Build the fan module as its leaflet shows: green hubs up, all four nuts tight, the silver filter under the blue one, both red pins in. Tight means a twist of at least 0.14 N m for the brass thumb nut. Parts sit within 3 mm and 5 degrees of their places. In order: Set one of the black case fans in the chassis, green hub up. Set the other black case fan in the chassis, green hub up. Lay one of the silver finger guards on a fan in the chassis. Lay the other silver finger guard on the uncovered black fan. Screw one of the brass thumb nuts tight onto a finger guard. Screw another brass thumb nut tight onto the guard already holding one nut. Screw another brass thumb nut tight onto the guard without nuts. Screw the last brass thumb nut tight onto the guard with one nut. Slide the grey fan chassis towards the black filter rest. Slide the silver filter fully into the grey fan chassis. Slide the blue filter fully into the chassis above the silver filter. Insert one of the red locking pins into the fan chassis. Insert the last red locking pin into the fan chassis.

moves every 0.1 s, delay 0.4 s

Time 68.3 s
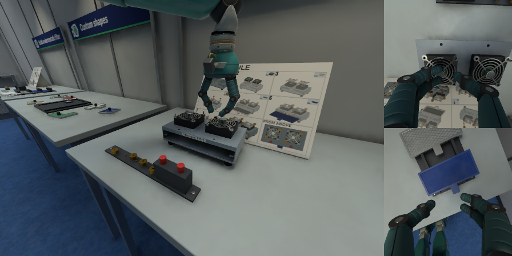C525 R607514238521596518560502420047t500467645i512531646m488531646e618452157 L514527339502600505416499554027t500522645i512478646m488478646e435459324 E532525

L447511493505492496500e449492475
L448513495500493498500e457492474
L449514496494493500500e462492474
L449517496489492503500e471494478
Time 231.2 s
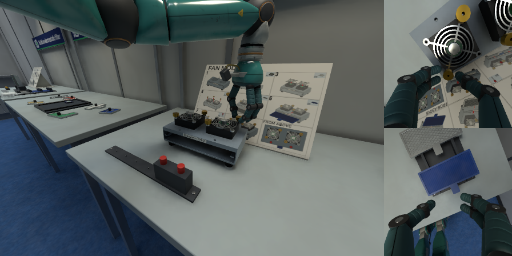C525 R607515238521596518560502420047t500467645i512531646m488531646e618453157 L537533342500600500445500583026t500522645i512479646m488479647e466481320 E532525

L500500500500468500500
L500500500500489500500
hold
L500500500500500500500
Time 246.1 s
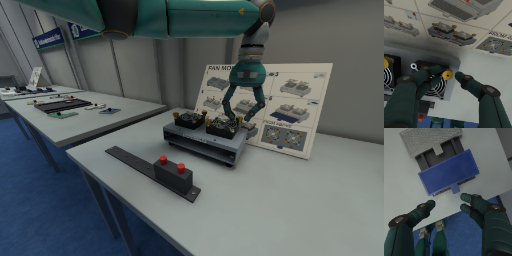C525 R607515238521596518560502420047t500467645i512531646m488531646e618453157 L537534342500600500596500470025t500522645i512479646m488480646e465477321 E532525

L500500500500446499500
L500500500500445500500
L500500500500445500500
L500500500500446500500
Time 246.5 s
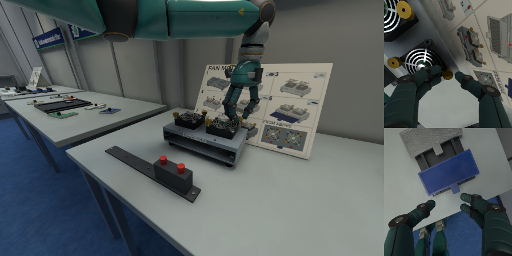C525 R607515238521596518560502420047t500467645i512531646m488531646e618453157 L537533342500600500587500550025t500522645i512479646m488480646e465478321 E532525

L500500500500446499500
L500500500500445499500
L500500500500445499500
L500500500500446500500
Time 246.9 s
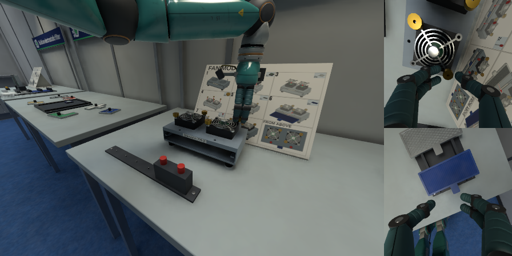C525 R607515238521596518560502420047t500467645i512531646m488531646e618453157 L537534342500600500522500597025t500522645i512479646m488480646e465479321 E532525

L500501500499446500500
L500500500500445499500
L500500500500445499500
L500500500500449500500
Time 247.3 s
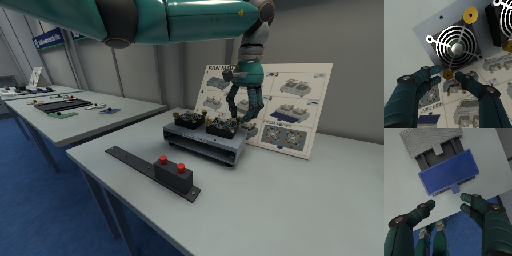C525 R607515238521596518560502420047t500467645i512531646m488531646e618453157 L537533342500600500436500577025t500522645i512479646m488480646e466480320 E532525

L500500500500469500500
L500500500500489500500
hold
hold
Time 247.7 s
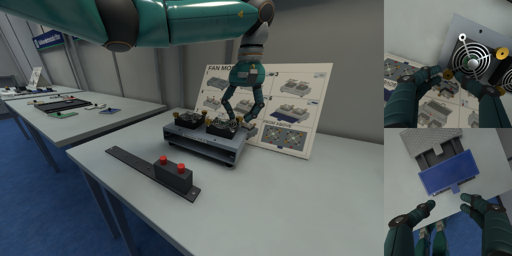C525 R607515238521596518560502420047t500467645i512531646m488531646e618453157 L537534342500600500401500516025t500522645i512479646m488480646e466482320 E532525

Lt500497500i500503500m500503500
Li500504500m500504500
Lt500496500i500504500m500504500
L500500500500501500500t500496500i500504500m500504500
Lt500501500i500504500m500504500
L500500500500501500500t500502500i500504500m500504500
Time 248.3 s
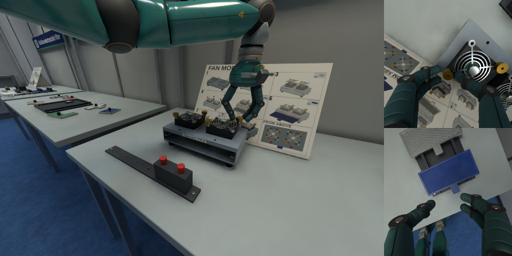C525 R607515238521596518560502420047t500467645i512531646m488531646e618453157 L537534342500600500400500497024t500521645i512479646m488480646e466482320 E532525

L500500500500502500500i500504500m500504500
L500500500500503500500i500504500m500505500
L500500500500508500500i500504500m500499500
L500500500500516500500i500505500m500499500
